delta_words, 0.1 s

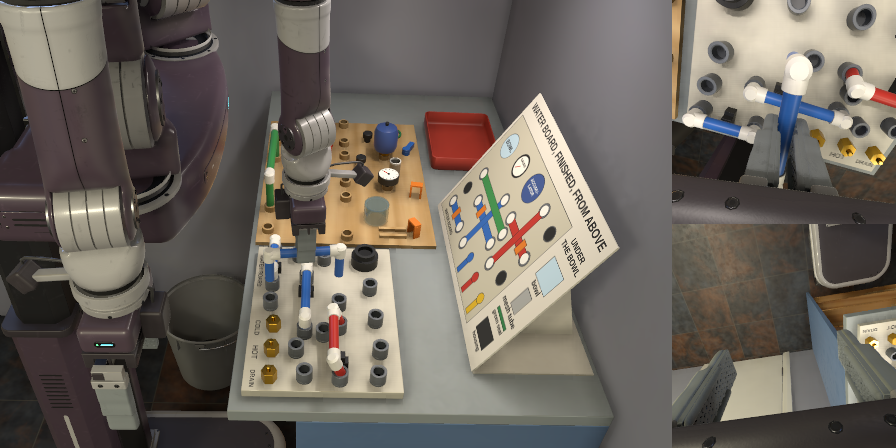R -193 582 447, 0 100 0, -2 0 100, 94. L -23 702 790, 0 100 2, 13 2 -99, 14. Base. Camera 828, 2 63 77, 100 -4 0

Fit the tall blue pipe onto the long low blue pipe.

R right 0 L down 17 near 17 cw 6 close 14 B500500500
